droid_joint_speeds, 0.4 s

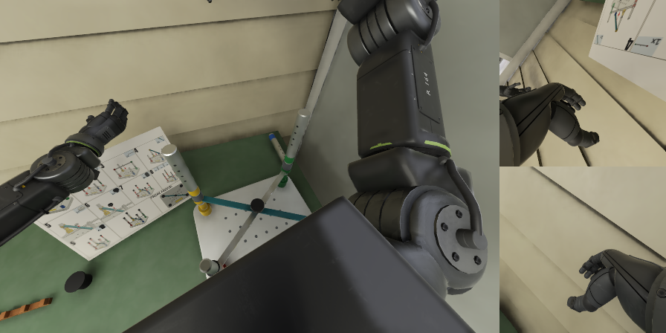R joints 113 42 -78 77 79 -72 37, 643 -212 571, 26 19 -95, 96 3 27, 45, tips 13 11 104, 18 68 106, 3 67 106, -11 68 102, -23 70 92. L joints 73 51 -84 108 -20 -27 5, 646 128 351, 99 11 3, -11 99 5, 51, tips 12 -7 104, 17 -71 106, 4 -71 106, -10 -71 102, -23 -73 92. Torso joints 654. Base. Camera 117 -35 652, 49 -28 -82, -49 -87 0

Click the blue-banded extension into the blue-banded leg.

[0.15, 0.13, -0.53, 0.03, 0.29, 0.01, 0.51, 0.44, 0.000, 0.000, 0.000, 0.000, 0.000, 0.000, 0.000, 0.000, 0.000, 0.000, 0.000, 0.000, 0.000, 0.000, 0.000, 0.01, 0.00, 0.00, 0.00, 0.01, 0.00, 0.00, 0.36, 0.000, 0.000, 0.000, 0.000, 0.000, 0.000, 0.000, 0.000, 0.000, 0.000, 0.000, 0.000, 0.000, 0.000, 0.000, -0.002, 0.000, 0.000, 0.000]
